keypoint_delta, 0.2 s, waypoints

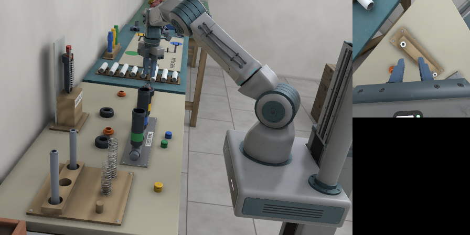R -52 536 1488, 0 100 0, 74 0 -67, 29. Camera 1469, 5 44 90, 99 -12 0

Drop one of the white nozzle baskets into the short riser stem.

R500523525495500495503500505
